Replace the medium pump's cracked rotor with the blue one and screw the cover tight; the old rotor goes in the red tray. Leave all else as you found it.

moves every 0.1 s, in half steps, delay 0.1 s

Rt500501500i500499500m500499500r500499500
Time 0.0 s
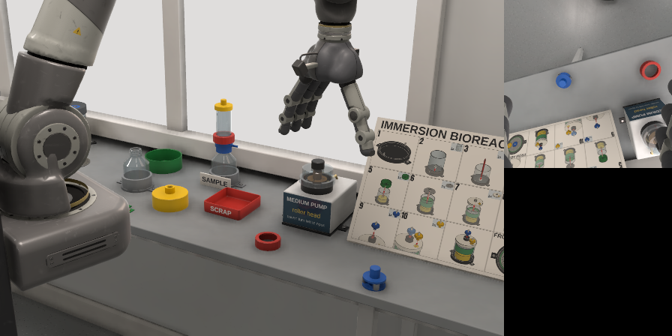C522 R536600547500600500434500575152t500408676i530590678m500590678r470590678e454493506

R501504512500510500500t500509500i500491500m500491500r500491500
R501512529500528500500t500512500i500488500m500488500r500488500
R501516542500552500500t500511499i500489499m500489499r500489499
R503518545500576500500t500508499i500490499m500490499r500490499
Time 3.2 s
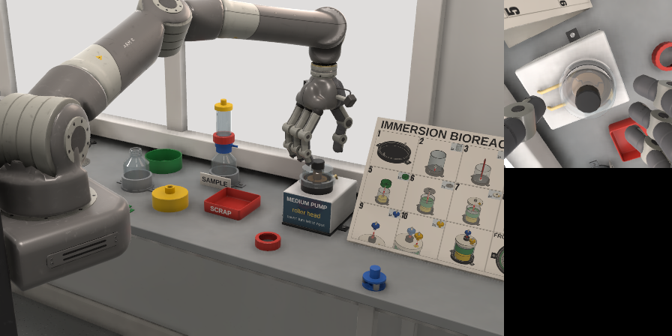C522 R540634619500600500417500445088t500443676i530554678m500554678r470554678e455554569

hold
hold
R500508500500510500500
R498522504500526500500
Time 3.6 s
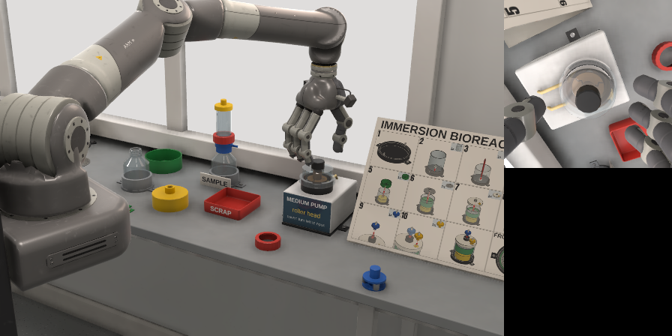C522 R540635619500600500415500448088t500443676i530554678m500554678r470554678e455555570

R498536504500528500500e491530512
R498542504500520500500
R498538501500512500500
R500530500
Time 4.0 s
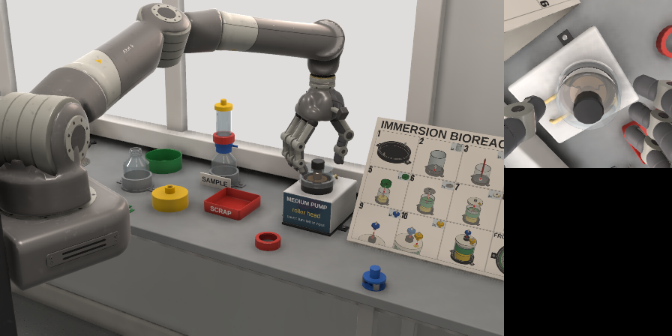C522 R539642620499600500408499461088t500443676i530554678m500554678r470554678e455560571

R502520499
R500512500
hold
R499502498
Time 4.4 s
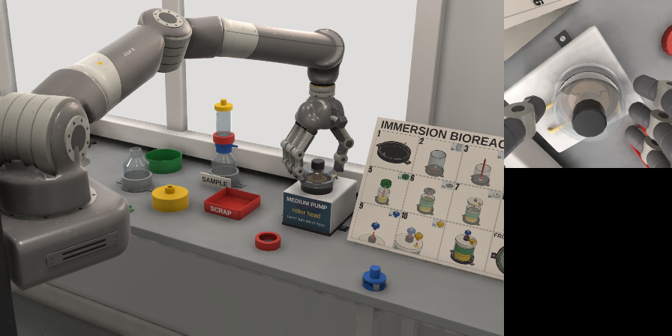C522 R539646620499600500407499462088t500443676i530554678m500554678r470554678e455562572

hold
hold
Rt500504500i500496500m500496500r500496500
Rt500519500i500488500m500488500r500488500
Ri500487500m500487500r500487500
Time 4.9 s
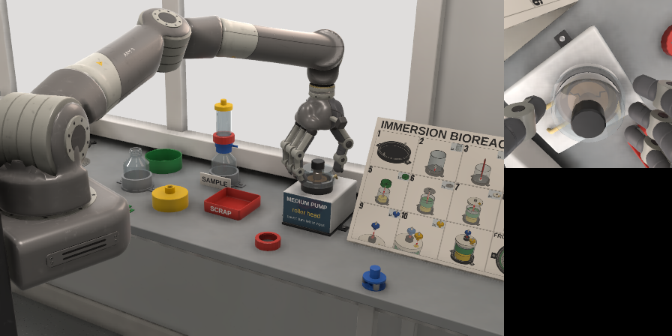C522 R539646620500600500407500462080t500447676i530550678m500550678r470550678e454562572

Rt500519500i500486499m500486499r500486499
Rt500519499i500487499m500486498r500487499
Rt500520498i500488499r500488499
Ri500489499r500489499
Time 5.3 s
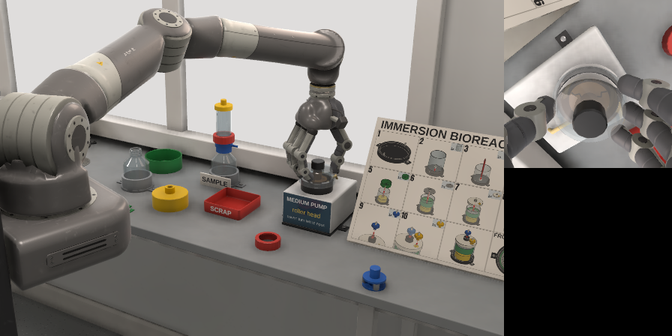C522 R539646620500600500407500462067t500456677i530536678m500546678r470535677e455562572

R497500500500500500500t500518497i500487498m500485498r500488498
Rr500488497
Rt500519497i500489498
hold
hold
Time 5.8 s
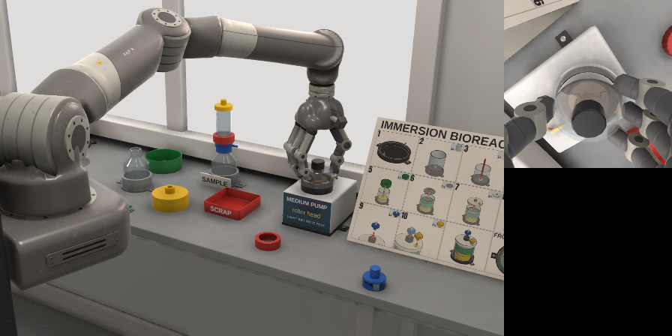C522 R539646620500600500407500462067t500455677i530535678m500545678r470533677e454562572

R500500500500472500500
R498500501500442500500
R498500501500418500500
R498500501500400500500
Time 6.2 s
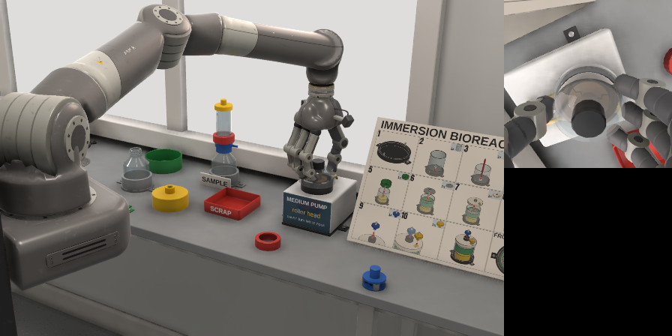C522 R539646620500600500422500437067t500455677i530535678m500545678r470533677e454560572

R498500501498394501500
R498500501498392501500
R498500501501392502500
R498500501500394500500
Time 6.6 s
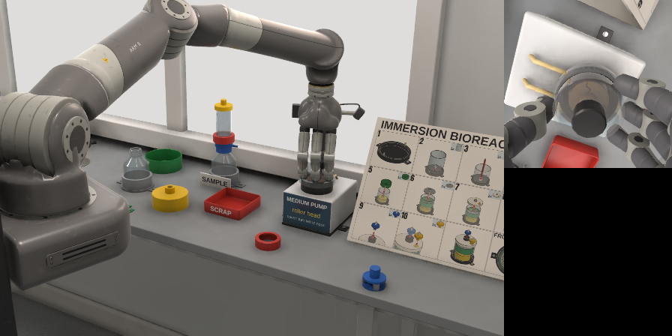C522 R539646620500600500503500400067t500455677i530535678m500545678r470533677e458553568

R498500501500394500500e512484489
R497500500498392501500
R497500500498392501500
R497500500500394500500
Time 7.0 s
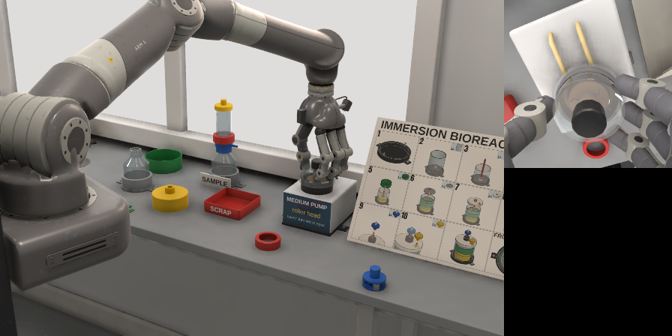C522 R539646620500600500575500434067t500455677i530535678m500545678r470533677e461549565

R497500500500394500500
R497500500500394500500
R497500500500394500500
R497500500500394500500
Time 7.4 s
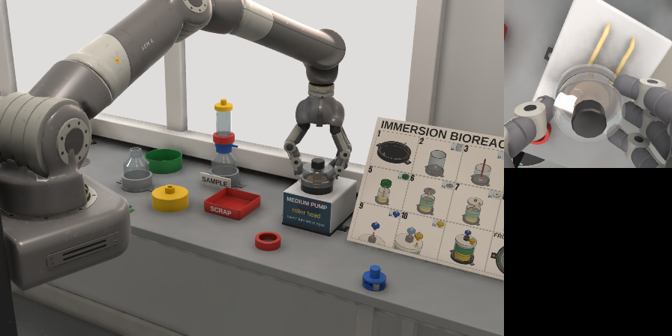C522 R539646620500600501600500500067t500455677i530535678m500545678r470533677e465546562

R497500500500394500500e513492488
R497500500499392498500
R497500500499392498500
R497500500500394500500
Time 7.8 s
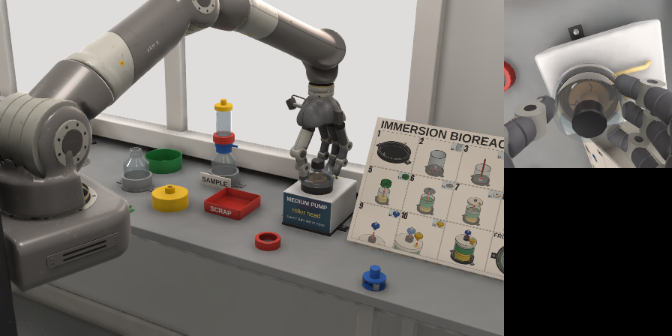C522 R539646620500600500560500580067t500455677i530535678m500545678r470533677e469543558

R497500500500394500500
R497500500500394500500
R497500500500394500500
R497500500500394500500
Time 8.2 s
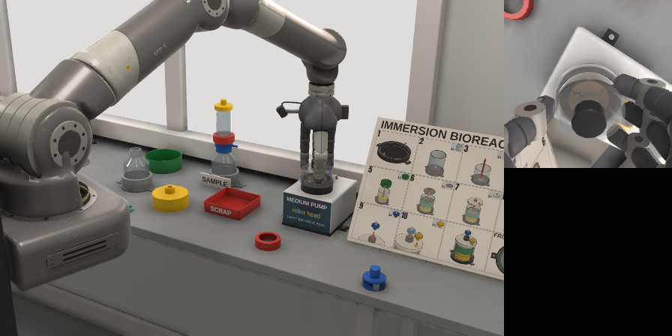C522 R539646620500600500493500600067t500455677i530534678m500545678r470533677e473542555

R499500498500394500500
R500500500500394500500
R498500501500396500500
R500500500501398502500
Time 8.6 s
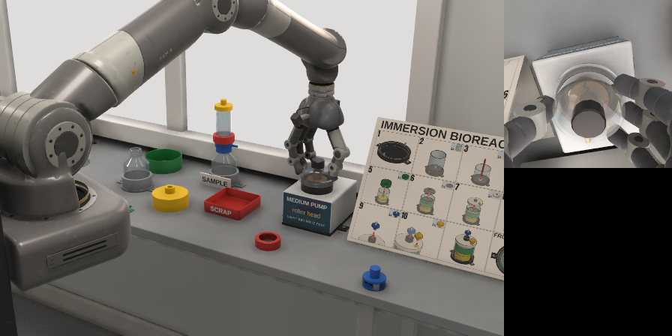C522 R539645620501600500416501555067t500455677i530534678m500545678r470533677e478542550

R500500500500398503500e513504490
R498500501500400500500
R498500501500424500500
R500500500501456502500
